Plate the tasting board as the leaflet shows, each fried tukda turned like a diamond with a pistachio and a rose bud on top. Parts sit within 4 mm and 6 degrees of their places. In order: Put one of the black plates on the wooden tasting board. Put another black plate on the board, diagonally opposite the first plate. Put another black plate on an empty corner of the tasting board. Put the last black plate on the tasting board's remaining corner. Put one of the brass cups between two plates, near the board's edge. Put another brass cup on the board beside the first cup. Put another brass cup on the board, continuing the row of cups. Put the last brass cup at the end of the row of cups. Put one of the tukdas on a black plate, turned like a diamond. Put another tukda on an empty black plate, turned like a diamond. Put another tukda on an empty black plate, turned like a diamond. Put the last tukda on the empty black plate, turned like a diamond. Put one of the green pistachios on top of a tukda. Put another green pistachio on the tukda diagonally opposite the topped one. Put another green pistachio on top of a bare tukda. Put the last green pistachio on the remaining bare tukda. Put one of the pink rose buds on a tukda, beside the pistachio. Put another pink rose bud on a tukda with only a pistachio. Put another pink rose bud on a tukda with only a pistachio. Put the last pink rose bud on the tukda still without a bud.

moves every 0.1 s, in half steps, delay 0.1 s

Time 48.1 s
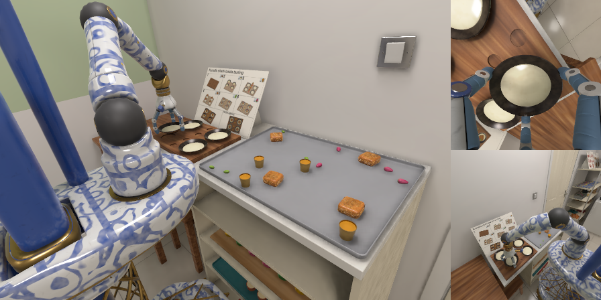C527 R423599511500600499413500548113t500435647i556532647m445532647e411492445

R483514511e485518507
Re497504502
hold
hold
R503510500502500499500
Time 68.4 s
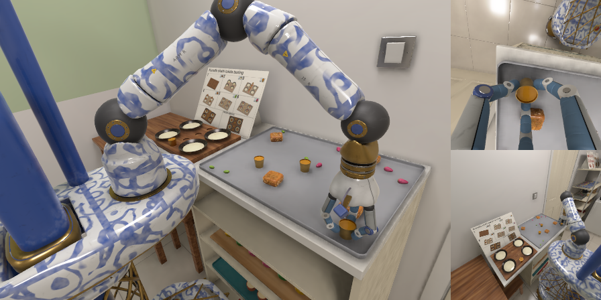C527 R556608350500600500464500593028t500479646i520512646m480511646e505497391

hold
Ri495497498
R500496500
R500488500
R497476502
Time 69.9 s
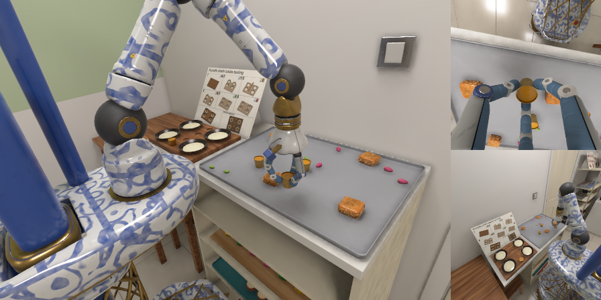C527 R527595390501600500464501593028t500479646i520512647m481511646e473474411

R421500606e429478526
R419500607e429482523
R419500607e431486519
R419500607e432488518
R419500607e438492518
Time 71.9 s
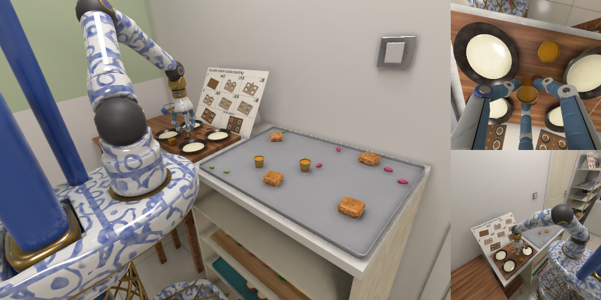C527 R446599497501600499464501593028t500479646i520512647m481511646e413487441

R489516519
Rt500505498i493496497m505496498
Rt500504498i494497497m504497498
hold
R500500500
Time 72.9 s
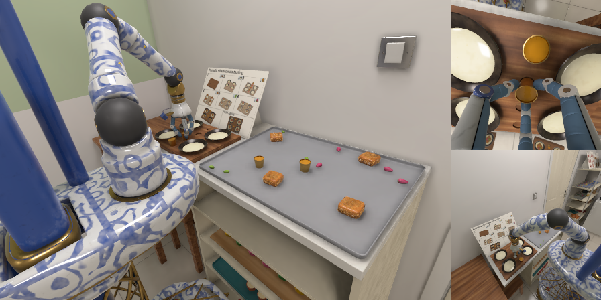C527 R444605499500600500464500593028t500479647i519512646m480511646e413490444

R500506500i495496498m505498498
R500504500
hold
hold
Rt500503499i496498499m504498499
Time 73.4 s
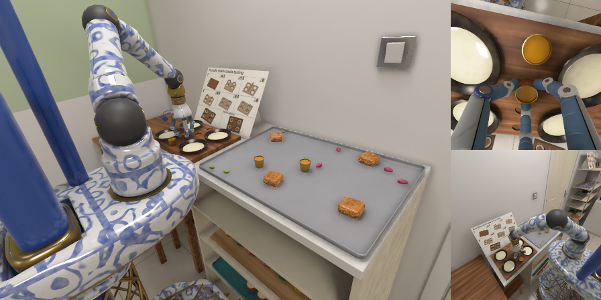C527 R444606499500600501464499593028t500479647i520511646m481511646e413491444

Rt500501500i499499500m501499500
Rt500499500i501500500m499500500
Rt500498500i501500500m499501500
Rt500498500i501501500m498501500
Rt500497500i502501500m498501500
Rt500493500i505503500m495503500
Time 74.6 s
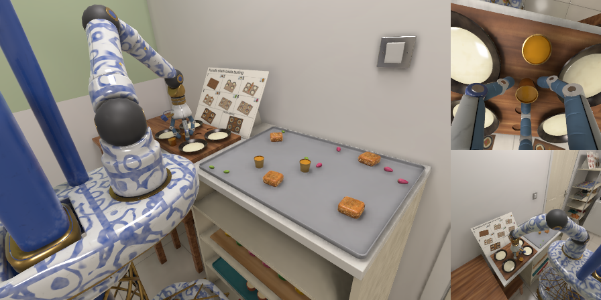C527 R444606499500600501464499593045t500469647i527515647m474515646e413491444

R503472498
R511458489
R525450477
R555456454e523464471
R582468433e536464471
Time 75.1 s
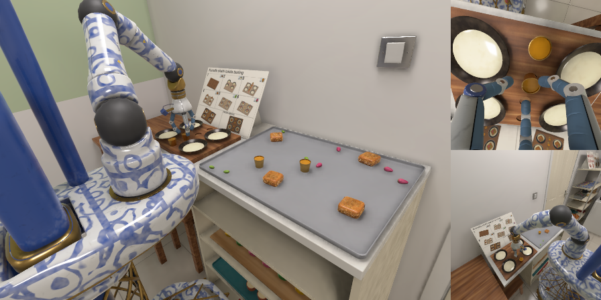C527 R448597495500600501464499593049t500468647i528516647m472516647e416483438

R595482420e546466474
R595492417497500500500
R597496416
R598498417
R597500416e553488489
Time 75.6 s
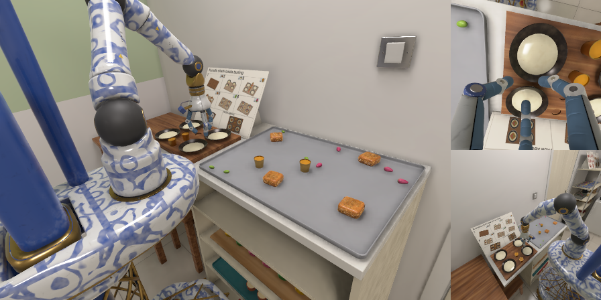C527 R473593474499600501464499593049t500467647i528516647m472516647e430475432

R595500417e549492492
R596500419e554496491
R598500417e559498491
R597504416e562502494
R595508417e564508498
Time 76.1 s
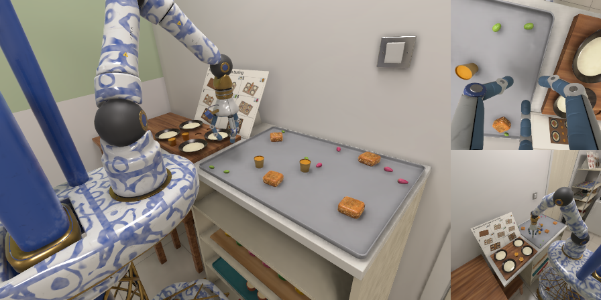C527 R498593452499600500464499593049t500467647i528516647m472516647e446474430

R584516426
R573522437
R552526456
R530526474
R511516488
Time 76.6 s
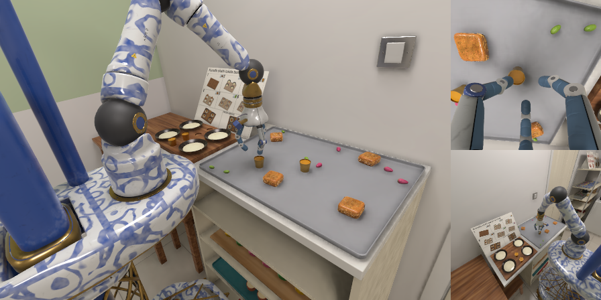C527 R517599436499600500464499593049t500467647i528516647m472516647e461479430

hold
R500500500499500498500
hold
R500500500
R501506492
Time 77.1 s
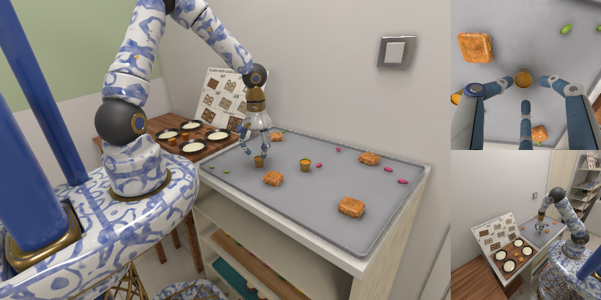C527 R517600435500600499464500593049t500467647i528516647m472516647e461479430

R502514486500500497500
R503526490
R502532496
R500530500
R499522498
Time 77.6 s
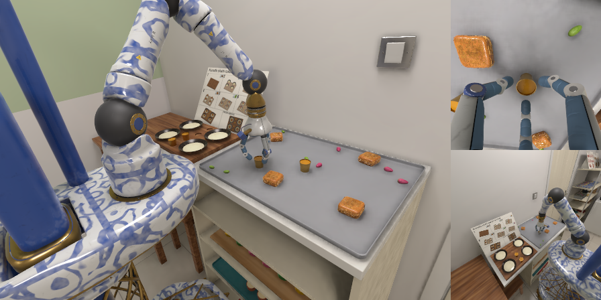C527 R518606433501600500464501593049t500467647i528516647m472516647e465482431

hold
R500502500
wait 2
Rt500506500i495497500m504498500
hold
Rt500506500i495497500m504498500
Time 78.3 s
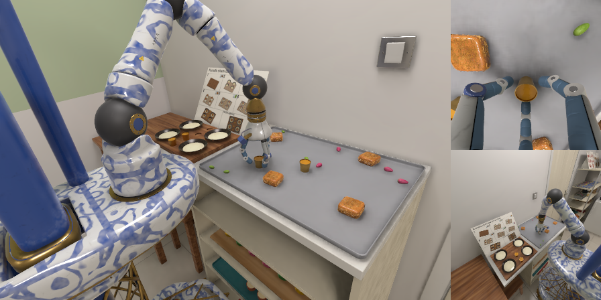C527 R518608433501600500464501593045t500470647i526515647m473516647e466482431

Rt500506500i495497500m504498500
Rt500506500i495497500m504498500
Rt500506500i495497500m504497500
Rt500501500i499500500m504497500
Rm504497500
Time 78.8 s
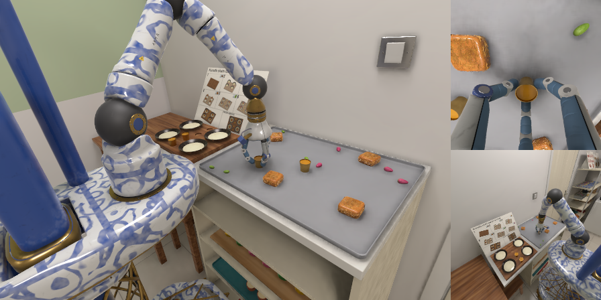C527 R518608433501600500464501593031t500478647i521512647m479512647e466482431

Rm504498500
Rt500500499i500499499m504498500
Rt500504498i496497498m502499499
Rt500508497i491495496m506497497
Rm506497497
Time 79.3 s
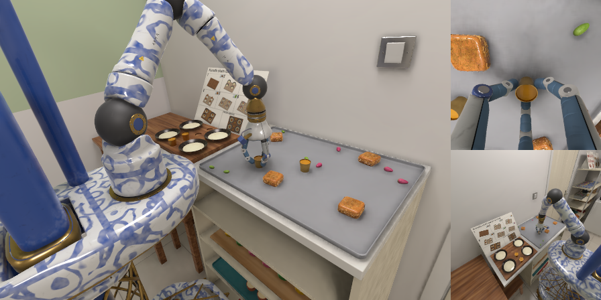C527 R518608433501600500464501593029t500478647i521512647m482510647e466482431

Rt500506498i493496497m505497497
Rt500505499i493495498
hold
Rm505497498
R500494500
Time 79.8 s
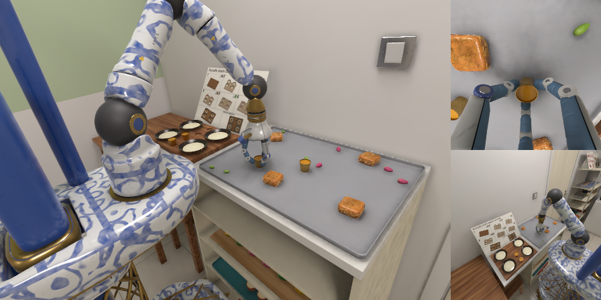C527 R518608433501600500464501593028t500479647i520513647m482510646e466482431

R500484500e488494502
R495470507e478488497
R485460517e465480495
R469456538e451478496
R448456567e436480502
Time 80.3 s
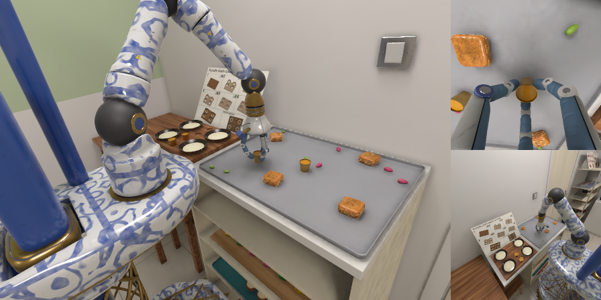C527 R516601436501600500464501593028t500479647i520512647m482510646e458478431

R431466587t500506497i492494496m507497497e431488509
R423478596t500507497m507496497e433496515
R421490600501500502500i491493496m508496497e438504521
R420496602e445510523
R420498602e447516524
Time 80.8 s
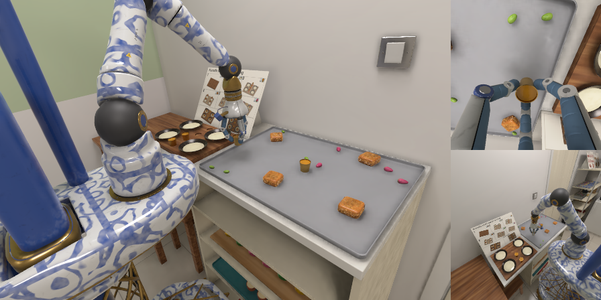C527 R497595460501600500464501593027t500479647i520512647m482510646e440477435

R420500602e449520525
R420500599e451524526
R420498602501500502500e453526527
R421500600e457532529
R420504602e459538532
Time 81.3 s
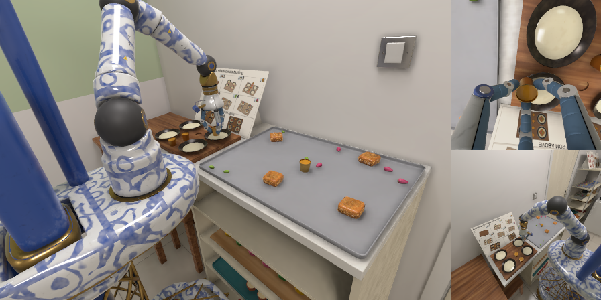C527 R476595487501600499464501593027t500479647i520512647m483510646e427485442

R425510595e466540532
R432516585e472542532
R448522567e481540528
R465524546e489532521
R483520524
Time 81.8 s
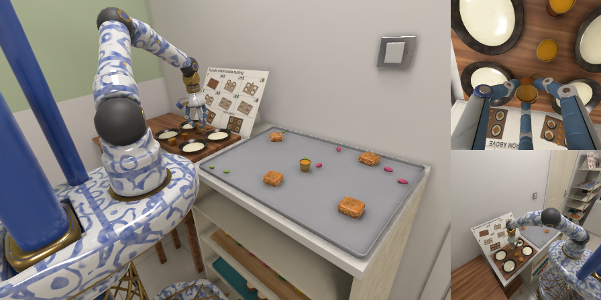C527 R458599508501600499464501593027t500479647i520512647m483510646e420495450

hold
Rt500506498i492495497m506497498
R500498500t500505498i494495497m505497498
hold
R500504500
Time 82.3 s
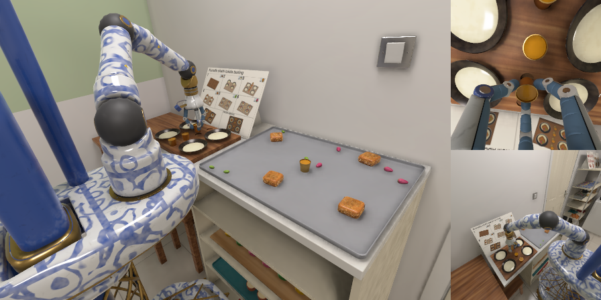C527 R457601510501600500464500593027t500479647i520512647m482510646e420496451

R499514498
R497520500
R497520500
R500514500
R502510499
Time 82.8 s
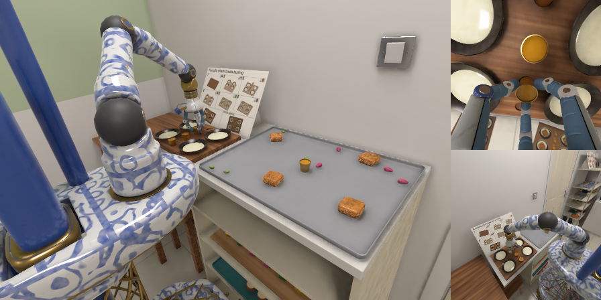C527 R456605510501600500464501593027t500479647i520512647m482510646e420498452

hold
R500502500
hold
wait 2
Rt500503499i497498499m503498499
Rt500501500i499500500m501500500
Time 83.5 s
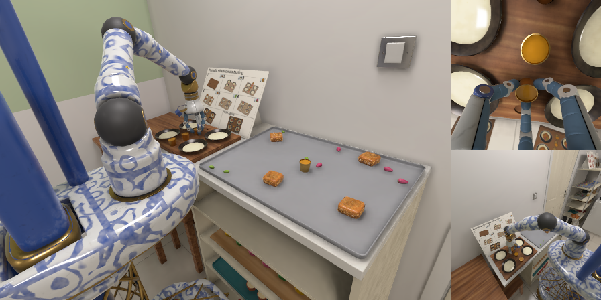C527 R457606510501600500464500593028t500479647i520512647m482510646e420499453

Rt500499500i501500500m499501500
Rt500498500i501501500m498501500
Rt500497500i502501500m498501500
Rt500497500i503501500m497501500
Rt500492500i506503500m493504500
Ri504502500
hold
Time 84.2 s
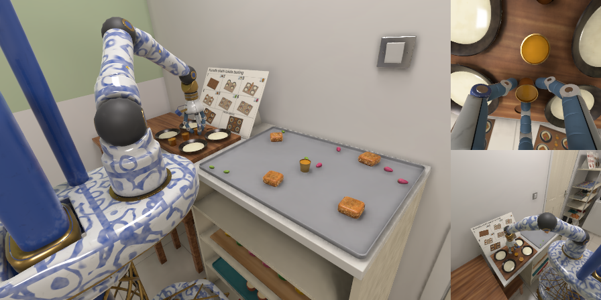C527 R457606510501600500464500593040t500472647i525515647m477513647e420499453

Ri501500499
hold
hold
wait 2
R502486499t500499499i502501500m498501500
R503470498
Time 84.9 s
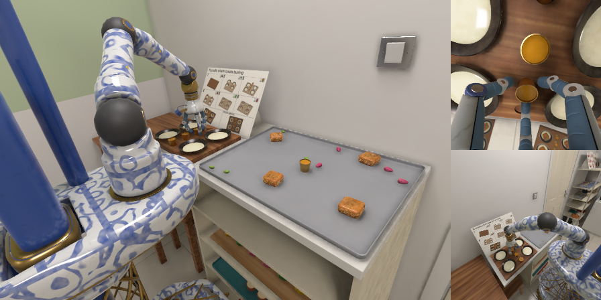C527 R457605510501600500464500593047t500468647i527516646m473515647e420498452

R513456487t500499500m498501500
R530450471
R559456446e519460472
R582470423e532460472
R594484413e543464474
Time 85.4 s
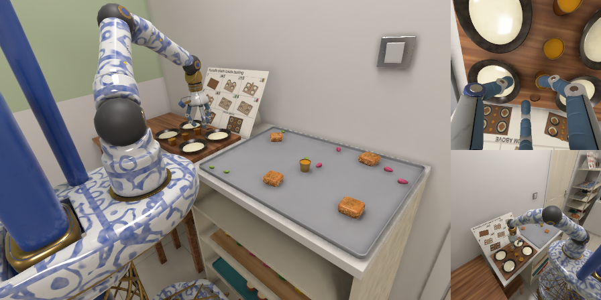C527 R468594500501600500464500593050t500467647i529517646m471516647e424488446

R599492409e550468476
R598498407e554476481
R596498409e555480482
R596500409e556486484
R596500409e559490484
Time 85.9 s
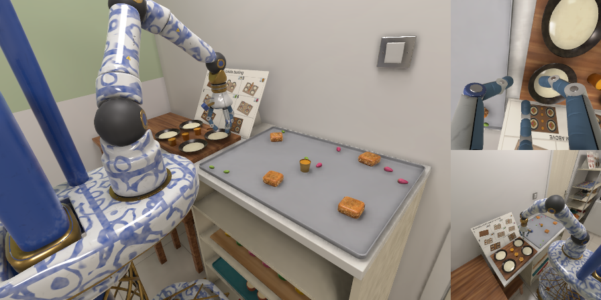C527 R493593476500600500464500593050t500467647i529517646m471516647e439482440

R596500409e562494484
R596498409e563498483
R596498409e566502483
R598500407e569506484
R598500407e570510483
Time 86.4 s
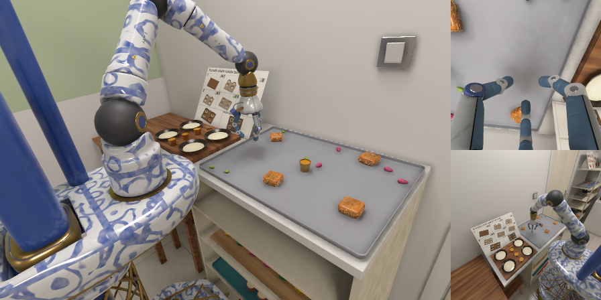C527 R519593451500600500464500593050t500467647i529517646m471516647e457481435

R596500409e572514481
R594502410e574520480
R594508410e575526479
R586514419
R575520428
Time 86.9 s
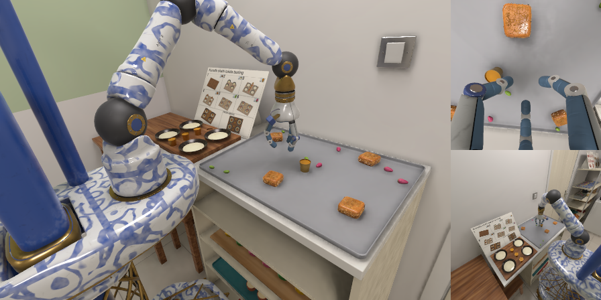C527 R544595428499600500464500593050t500467647i529517646m471516647e476487429

R551526449
R530528471
R514516489
R505506496
hold
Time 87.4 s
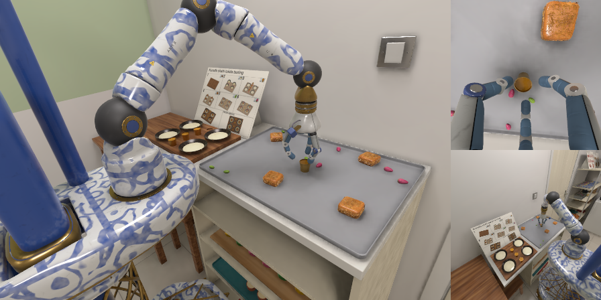C527 R552600420500600500464500593050t500467647i529517646m471516647e485492427

hold
hold
hold
R498498501
hold
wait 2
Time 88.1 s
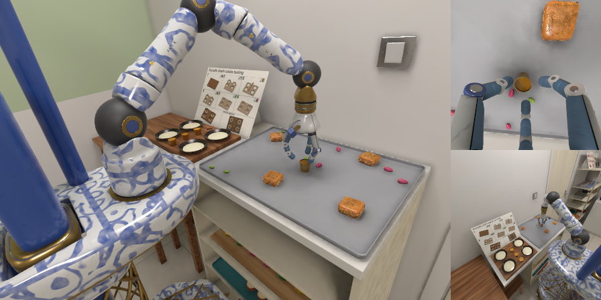C527 R552600421500600500464500593050t500467647i529517646m471516647e484491427

R507508499
R513516500
R510526500
R503532500
R500530500
R500522500
